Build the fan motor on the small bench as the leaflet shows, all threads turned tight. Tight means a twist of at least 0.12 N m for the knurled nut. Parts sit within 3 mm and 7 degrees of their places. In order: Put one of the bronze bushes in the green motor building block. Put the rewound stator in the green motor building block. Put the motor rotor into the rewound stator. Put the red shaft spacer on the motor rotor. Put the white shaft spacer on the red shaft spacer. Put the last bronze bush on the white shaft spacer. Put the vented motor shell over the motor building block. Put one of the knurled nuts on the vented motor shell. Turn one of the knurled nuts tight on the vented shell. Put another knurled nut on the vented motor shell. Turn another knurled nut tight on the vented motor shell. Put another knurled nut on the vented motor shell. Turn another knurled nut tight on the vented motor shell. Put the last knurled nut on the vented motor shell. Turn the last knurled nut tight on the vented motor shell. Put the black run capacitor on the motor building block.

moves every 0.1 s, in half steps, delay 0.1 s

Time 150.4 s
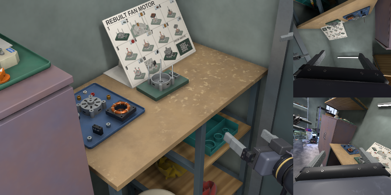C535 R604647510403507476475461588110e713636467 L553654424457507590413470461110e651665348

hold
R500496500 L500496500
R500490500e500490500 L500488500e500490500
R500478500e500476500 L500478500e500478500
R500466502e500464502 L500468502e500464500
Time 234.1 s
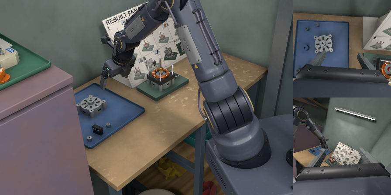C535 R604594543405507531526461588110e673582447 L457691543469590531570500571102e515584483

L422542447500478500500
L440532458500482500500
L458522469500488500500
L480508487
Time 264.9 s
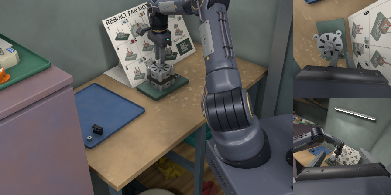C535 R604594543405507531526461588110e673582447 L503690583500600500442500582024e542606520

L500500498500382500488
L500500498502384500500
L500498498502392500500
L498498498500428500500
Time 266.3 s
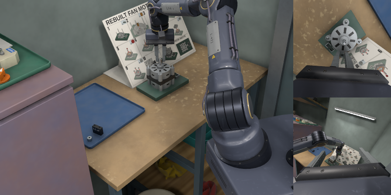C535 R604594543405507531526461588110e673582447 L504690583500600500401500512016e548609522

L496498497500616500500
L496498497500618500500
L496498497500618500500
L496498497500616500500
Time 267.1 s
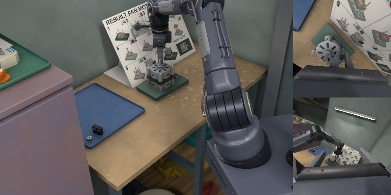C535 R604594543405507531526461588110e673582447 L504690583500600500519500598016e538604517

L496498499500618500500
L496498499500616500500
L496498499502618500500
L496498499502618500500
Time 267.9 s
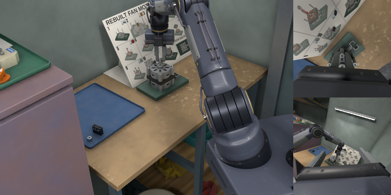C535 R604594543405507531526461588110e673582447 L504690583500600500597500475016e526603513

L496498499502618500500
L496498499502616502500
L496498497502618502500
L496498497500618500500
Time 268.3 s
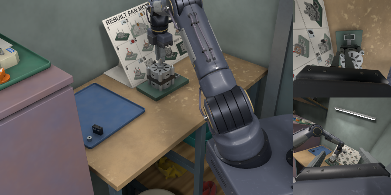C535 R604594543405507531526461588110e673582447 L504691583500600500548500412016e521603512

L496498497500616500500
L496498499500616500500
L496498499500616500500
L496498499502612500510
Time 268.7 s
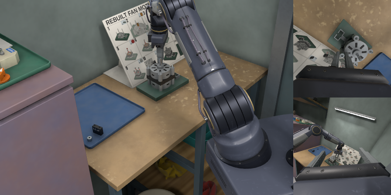C535 R604594543405507531526461588110e673582447 L504691583500600500469500405016e516604510

L496498499502572500508
L496498497502524500500
L496498497500464502500
L498498498500414502500e525494506
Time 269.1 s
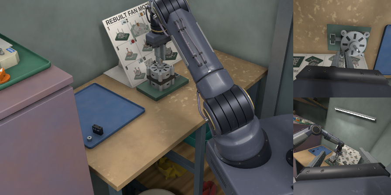C535 R604594543405507531526461588110e673582447 L504691583500600500425500433020e512605509

L502496500500388500500
L500496498502386500500
L500498498502384500500
L500500498500382500500
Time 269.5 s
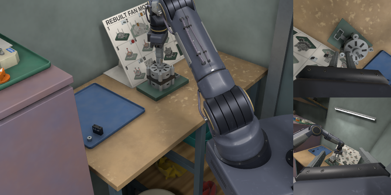C535 R604594543405507531526461588110e673582447 L503690583500600500484500401024e517604511

L500498498500382500500
L500498498500384500500
L502498498500384500500
L500500498500386500500e531498511
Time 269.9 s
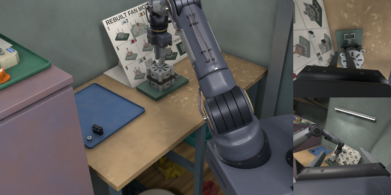C535 R604594543405507531526461588110e673582447 L503690583500600500562500422024e522603512

L500500498500384500500
L500498498500384500500
L500498498500386500500
L500498498500384500500
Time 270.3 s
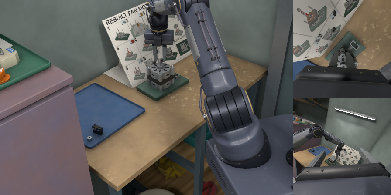C535 R604594543405507531526461588110e673582447 L503690583500600500600500492024e527603514

L501500496500386500500
L500498498502384500500
L500498498502382500500e533506511
L500498498500382500500
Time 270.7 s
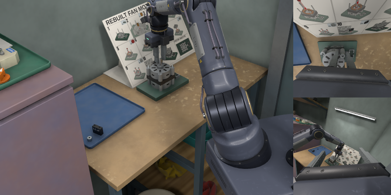C535 R604594543405507531526461588110e673582447 L503690583500600500574500567024e533603516

L500500498500382500500
L500498498500386500500
L501498496500386500500
L500498498500384500500
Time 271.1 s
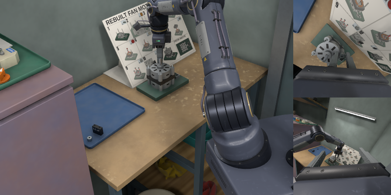C535 R604594543405507531526461588110e673582447 L503691583500600500501500600024e539605518

L500500498500386500500
L498500498502384500500e530516513
L500498498502382500500
L500498498500384500488
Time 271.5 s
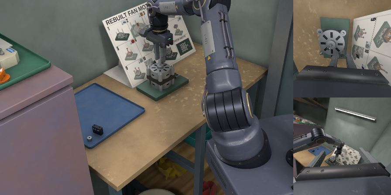C535 R604594543405507531526461588110e673582447 L503690583500600500427500569024e544607520

L500498498500382500500
L498500498500392500500
L498498498500430500500
hold
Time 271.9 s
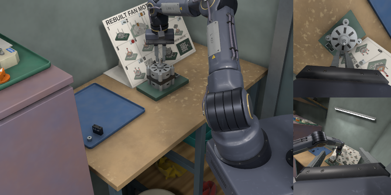C535 R604594543405507531526461588110e673582447 L504690583500600500400500494016e549610522

L496498497500496502500
L496498497502500502495
hold
hold
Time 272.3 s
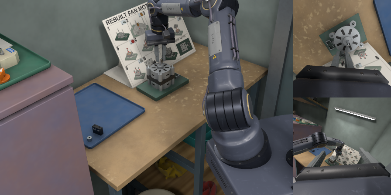C535 R604594543405507531526461588110e673582447 L504690583500600500402500482016e550611523

L496500497500546500500
L496500497500592500500
L496500497500614500500
L496500497500618500500e479488493
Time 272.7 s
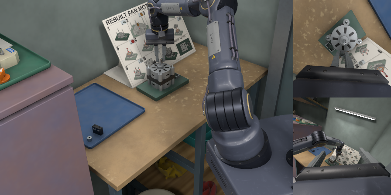C535 R604594543405507531526461588110e673582447 L504690583500600500401500512016e548609522

L496500497500616500500
L496500497500618502500
L496498497500618502500
L496498497500616500500
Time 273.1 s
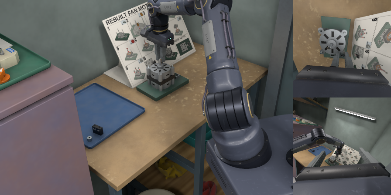C535 R604594543405507531526461588110e673582447 L504690583500600500441500581016e543607520

L496498497500618500500
L496498497500616500500
L496498499500618500500
L496498499500616500500e477496492
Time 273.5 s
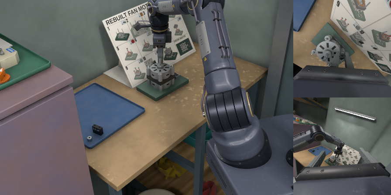C535 R604594543405507531526461588110e673582447 L504690583500600500519500598016e537604517

L496498499500616500500
L496498499500616500500
L496498499502618500500
L496498499502618500500
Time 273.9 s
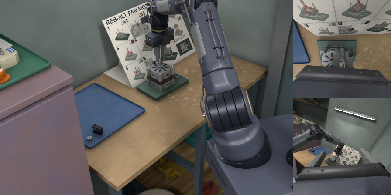C535 R604594543405507531526461588110e673582447 L504690583500600499584500554016e532603516

L496498497502616500500
L496498497500618502500
L496498497500618502500
L496498497500614500500
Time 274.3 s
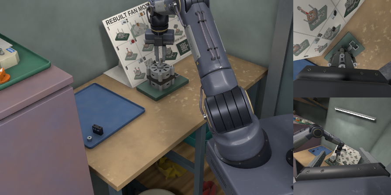C535 R604594543405507531526461588110e673582447 L504690583500600500596500474016e526603513

L496498497500616500500
L496498499500616500500e479504494
L496498499500616500500
L496498499500616500500
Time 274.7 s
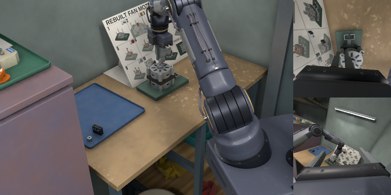C535 R604594543405507531526461588110e673582447 L504690583500600500547500412016e521603512

L496498499502618500500
L496498497502618500500
L496498497502616500500
L496498497500610500510
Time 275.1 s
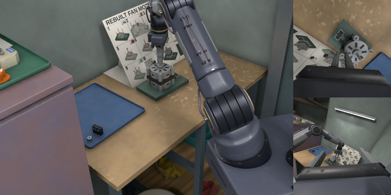C535 R604594543405507531526461588110e673582447 L504690583500600500468500405016e516604510

L496498497500574500508
L496498499500522500500
L496498499502462502500
L500498498502414500500
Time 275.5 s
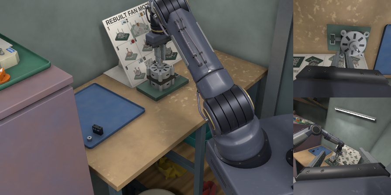C535 R604594543405507531526461588110e673582447 L503690583500600500425500434024e512605510

L503498496500388500500
L500498498500384500500e531494509
L500498500500384500500
L502498498500384500500
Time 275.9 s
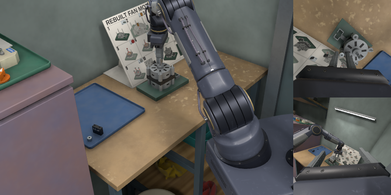C535 R604594543405507531526461588110e673582447 L503691583500600500485500401024e517604511

L500498498500386500500
L500498498500386500500
L500498498500384500500
L500500498500386500500
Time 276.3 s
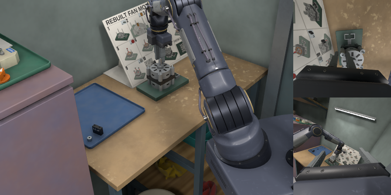C535 R604594543405507531526461588110e673582447 L503690583500600500562500422024e522603512

L500500498500384500500
L500498498500384500500
L501498496500382500500e535500512
L501498496500386500500
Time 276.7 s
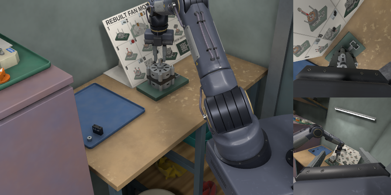C535 R604594543405507531526461588110e673582447 L503690583500600500600500493024e527603514

L500498498500384500500
L500498498500386500500
L500498498500384500500
L500500498500382500500
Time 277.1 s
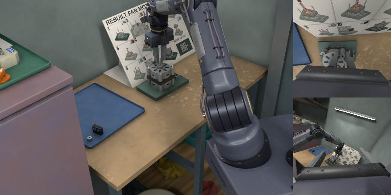C535 R604594543405507531526461588110e673582447 L503690583500600500574500567024e533603516

L500498498502382502500
L500498498500384502500
L500498498500384500500
L500500500502382500500e528516513
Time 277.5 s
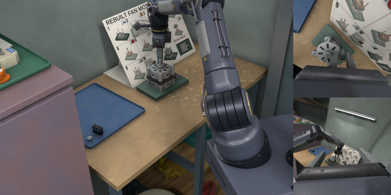C535 R604594543405507531526461588110e673582447 L503690583499600500501500600024e539605518

L500500498502386500500
L501500496500384500500
L500498498500382500500
L500498498500382500476
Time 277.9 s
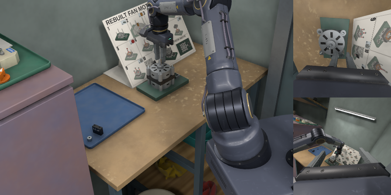C535 R604594543405507531526461588110e673582447 L503690583500600500427500569024e544607520

L500498498502382500500e526516512
L498498498502390500500
L498498498500430500500
L496498499
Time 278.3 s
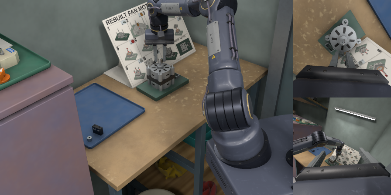C535 R604594543405507531526461588110e673582447 L504690583500600500400500494017e549610522

hold
hold
hold
hold
L496498499502546500500
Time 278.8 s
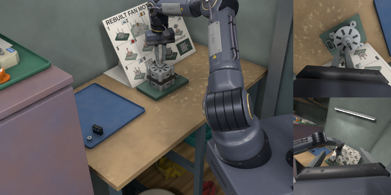C535 R604594543405507531526461588110e673582447 L504690583500600499402500482016e549611523

L496498499502592500500
L496498499502614500500
L496498499500616500500e479488491
L496498499500616500500
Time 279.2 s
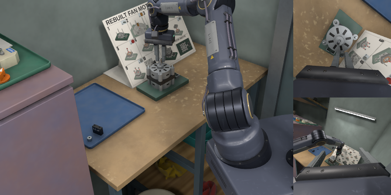C535 R604594543405507531526461588110e673582447 L504690583500600500409500540016e546609521

L496498499500616500500
L496498499502618500500
L496498499502618500500
L496498499500618500500
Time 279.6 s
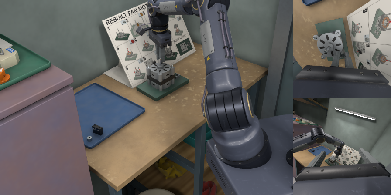C535 R604594543405507531526461588110e673582447 L504690583500600500465500594016e542606519

L496498499500620500500
L496498499500620500500e475492490
L496498499500618500500
L496498499502618500500
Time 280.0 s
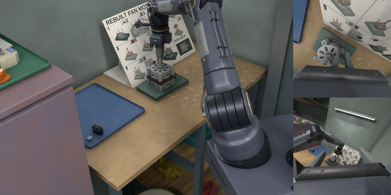C535 R604594543405507531526461588110e673582447 L504690583500600499544500590016e536604517

L496498499502618500500
L496498497500616500500
L496498497500620500500
L496498497500620500500
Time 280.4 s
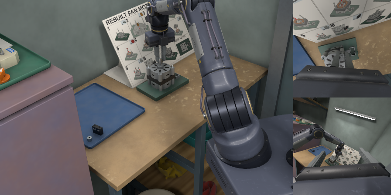C535 R604594543405507531526461588110e673582447 L504690583500600500595500530016e531603515

L496498497502618500500
L496498499500616500500e477502492
L496498499500610500500
L496498499500570500500
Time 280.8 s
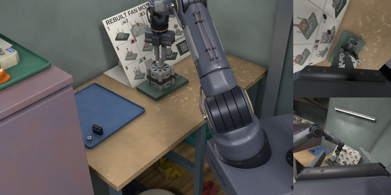C535 R604594543405507531526461588110e673582447 L504690583500600500587500451016e525603513

L496498499502528500500
hold
hold
L496498497500520502500
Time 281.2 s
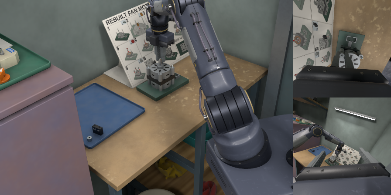C535 R604594543405507531526461588110e673582447 L504690583500600500574500433016e523603513

L496498497500540502500
L496498497500550500500
L496498499500552500500
L496498499500552500500
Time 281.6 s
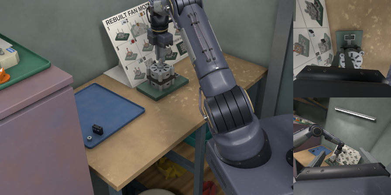C535 R604594543405507531526461588110e673582447 L504690583500600500554500416016e522603512

L496498499502550500500
L496498499502552500500
L496498499500552502500
L496498499500550502500
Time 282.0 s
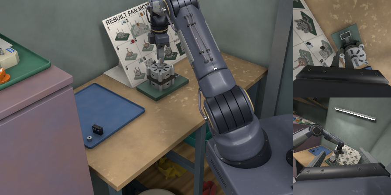C535 R604594543405507531526461588110e673582447 L504690583500600500521500402016e519603511

L496498499502550500500
L496498499502552500500
L496498499500550500500
L496498499500538502500
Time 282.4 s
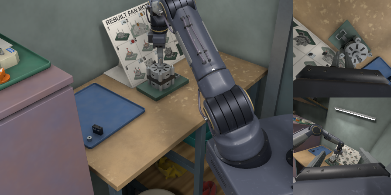C535 R604594543405507531526461588110e673582447 L504690583500600500486500401016e517604511

L496498499502526502500
L500498498500488500500
hold
hold
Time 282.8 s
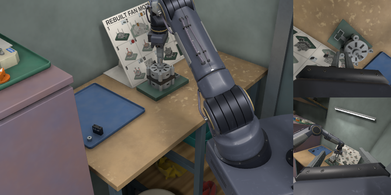C535 R604594543405507531526461588110e673582447 L504690583500600500480500402016e516604510

hold
hold
L500498498500510500500
L500498498500518500500
hold
